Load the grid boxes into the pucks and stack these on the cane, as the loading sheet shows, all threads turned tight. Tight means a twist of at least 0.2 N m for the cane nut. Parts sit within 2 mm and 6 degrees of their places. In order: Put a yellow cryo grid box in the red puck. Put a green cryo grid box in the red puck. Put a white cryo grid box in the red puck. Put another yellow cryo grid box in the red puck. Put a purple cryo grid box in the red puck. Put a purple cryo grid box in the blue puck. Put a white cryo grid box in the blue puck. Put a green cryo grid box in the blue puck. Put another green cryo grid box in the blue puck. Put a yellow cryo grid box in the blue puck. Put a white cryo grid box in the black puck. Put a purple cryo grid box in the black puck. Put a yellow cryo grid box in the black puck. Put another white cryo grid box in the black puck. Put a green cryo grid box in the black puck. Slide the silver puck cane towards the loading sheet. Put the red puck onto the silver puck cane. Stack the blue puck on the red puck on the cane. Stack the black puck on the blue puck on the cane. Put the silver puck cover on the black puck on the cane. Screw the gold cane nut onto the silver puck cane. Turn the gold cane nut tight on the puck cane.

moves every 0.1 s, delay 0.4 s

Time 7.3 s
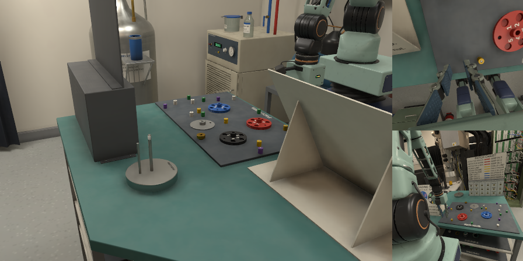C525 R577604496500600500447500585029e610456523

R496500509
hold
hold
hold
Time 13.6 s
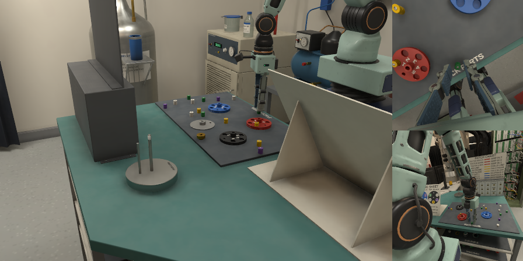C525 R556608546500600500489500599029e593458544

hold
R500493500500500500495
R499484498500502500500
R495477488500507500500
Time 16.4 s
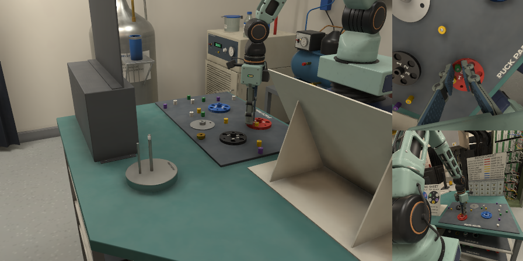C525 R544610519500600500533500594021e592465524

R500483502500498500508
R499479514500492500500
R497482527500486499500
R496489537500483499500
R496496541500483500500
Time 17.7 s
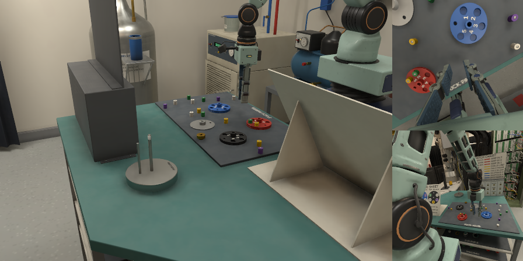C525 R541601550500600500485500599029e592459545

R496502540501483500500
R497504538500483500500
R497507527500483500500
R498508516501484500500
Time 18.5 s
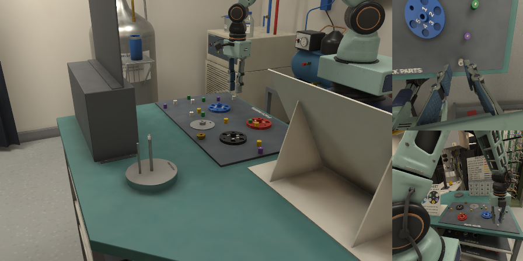C525 R537603583500600499438501579029e587461567

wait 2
R499507500
R497513500
R497515500
R499512500500500500479
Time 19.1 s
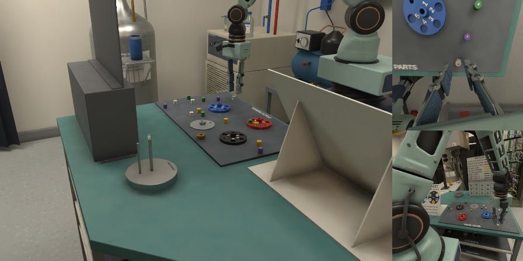C525 R537604584500600500434500575029e586462569

R500507500
R500503501
hold
R500501500
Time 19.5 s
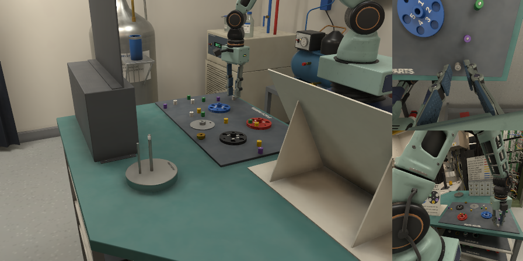C525 R536609584500600500434500575029e583465569

hold
R500500500500500500495
hold
hold
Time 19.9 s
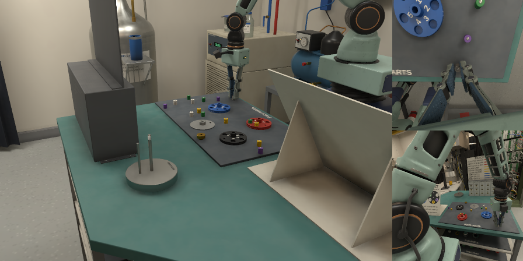C525 R536610584500600500434500575013e582466570

R500491499500499500500
R500482497500497500500
R503477486500491500500
R506479473500485500500
R507486462500482500500
R508494457500482500500
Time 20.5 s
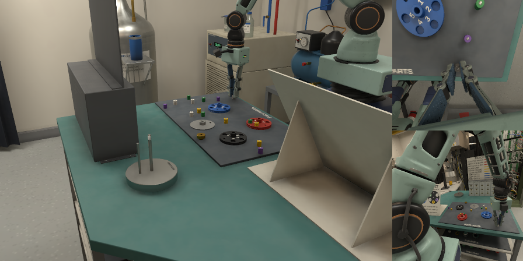C525 R536606583500600500432500574013e584464569

R508499455500482499500
R508500455500482499500
R508501454500481500500e504498480
R508501455499482500500e504498481
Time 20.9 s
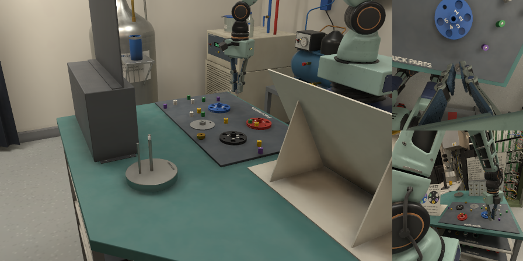C525 R539600569499600500416499555013e591458563

R508500454499482500500e503499483
R508500455500483500500
R508502456500482500500
R508503461499482500500
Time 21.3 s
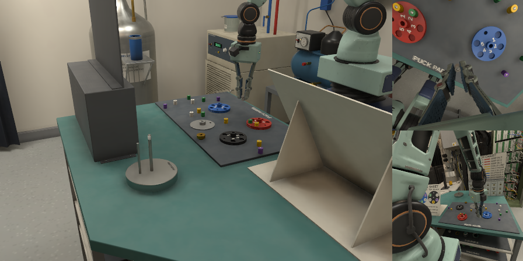C525 R543600549500600500404500530013e593457555

R505506471499482499500
R503507482499483499500
R501505491499490500500
R500502498
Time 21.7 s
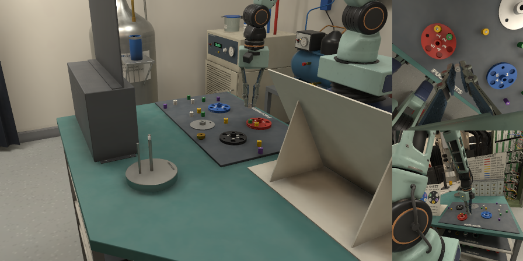C525 R546601532500600501400500507013e593458549

hold
R500500500
R500501500
R500506499
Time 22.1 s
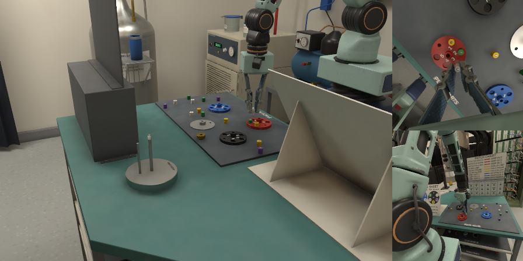C525 R547603525500600500401500487013e591459546

R501511498
R501512499
R500510500
R500508500
R500505500501500500510
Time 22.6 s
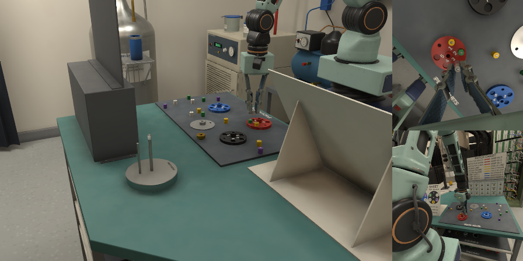C525 R547604525500600499401500488013e590460546

R500502500501500500508
R500501500
hold
hold
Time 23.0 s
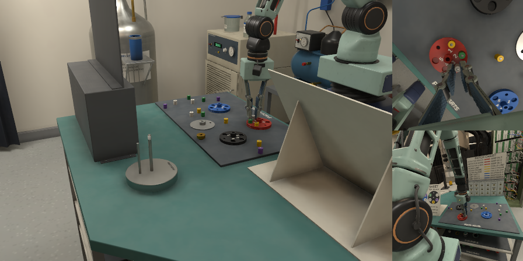C525 R548609525500600499401500488013e587462545

hold
R500490500500501500500
R497481500500503500508
R482479499500509500500
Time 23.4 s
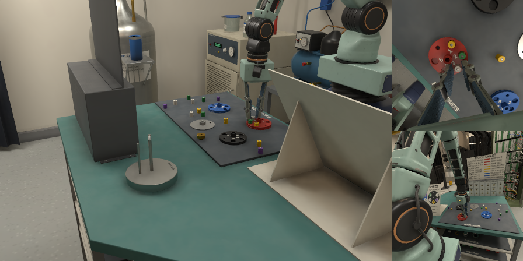C525 R548609525500600500401500488021e587463544

R465483497500515500500
R454492496500518500500
R455500496500519500500
R466506498500519500500
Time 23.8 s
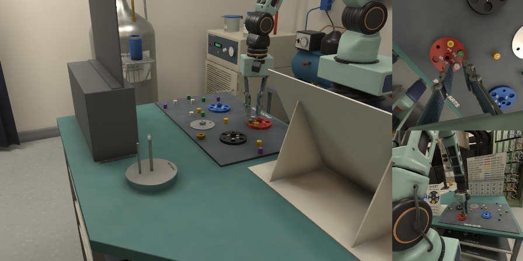C525 R545603525500600500400500494029e590460545

R479509498499517501500
R490507499500511501500
hold
hold
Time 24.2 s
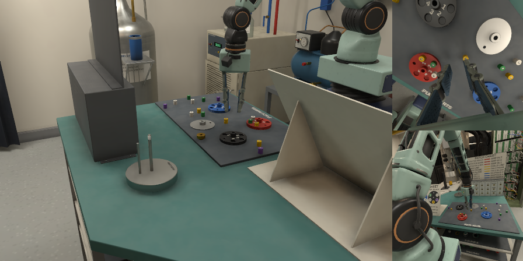C525 R527602523501600500402501522029e582467543

hold
hold
hold
R500507500
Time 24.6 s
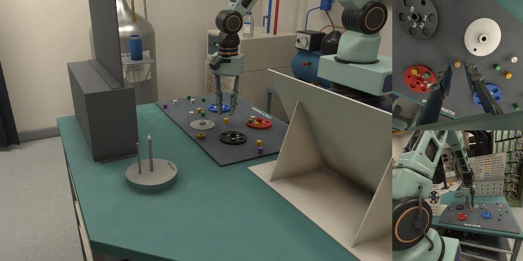C525 R524604523500600500405500531029e581468541

R500514500
R500515500
R500512500500500500478
R500507500
R500504500
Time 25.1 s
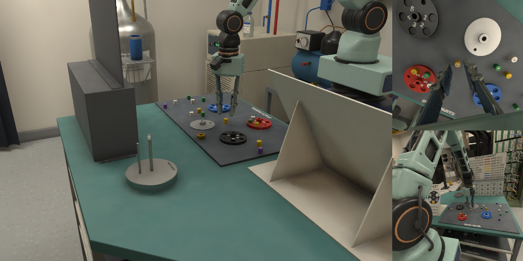C525 R524606523500600500405500531029e579470541

hold
hold
hold
hold
